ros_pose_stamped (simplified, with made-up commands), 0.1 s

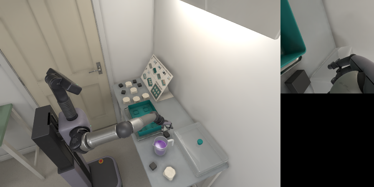R 653 -152 74, 3 -34 -94, 99 10 0, 57, tips 12 -8 104, 14 87 104, 5 37 67, -8 33 62. Base. Camera 247 -737 1099, 24 69 -68, 94 -35 -3
pose: {position: {x: 0.6526, y: -0.1524, z: 0.0738}, orientation: {x: 0.659, y: 0.732, z: -0.119, w: 0.128}}
gripper: {position: 0.0573}
thumb: {thumb_x: 0.0125, thumb_y: -0.0078, thumb_z: 0.1041}
index: {index_x: 0.0136, index_y: 0.0874, index_z: 0.1044}
middle: {middle_x: 0.0053, middle_y: 0.0367, middle_z: 0.0670}
ring: {ring_x: -0.0082, ring_y: 0.0332, ring_z: 0.0623}
base: {forward: 0.0000, left: 0.0000, turn_left: 0.000}

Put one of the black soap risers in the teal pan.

pose: {position: {x: 0.6524, y: -0.1522, z: 0.0739}, orientation: {x: 0.659, y: 0.732, z: -0.119, w: 0.128}}
gripper: {position: 0.0606}
thumb: {thumb_x: 0.0125, thumb_y: -0.0103, thumb_z: 0.1033}
index: {index_x: 0.0132, index_y: 0.0888, index_z: 0.1039}
middle: {middle_x: 0.0054, middle_y: 0.0367, middle_z: 0.0622}
ring: {ring_x: -0.0083, ring_y: 0.0333, ring_z: 0.0551}
base: {forward: -0.0001, left: 0.0001, turn_left: 0.000}
